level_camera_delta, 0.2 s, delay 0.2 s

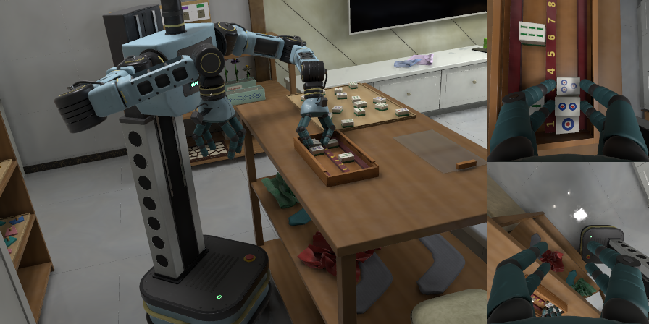R -105 459 1072, 1 100 0, -89 1 45, 56, tips 19 -36 131, 19 36 131, -19 36 131, -19 -36 131. L 163 604 1396, -5 89 -45, -96 -16 -21, 33, tips 19 25 131, 19 -25 131, -19 -26 131, -19 25 131. Base. Camera 648, -5 42 91, 99 11 0

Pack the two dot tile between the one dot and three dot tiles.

R500500500t500500500i500499500m500500500r500500500 L500504499501500493501t500500499i500500500m500514496r500488496 B500500500
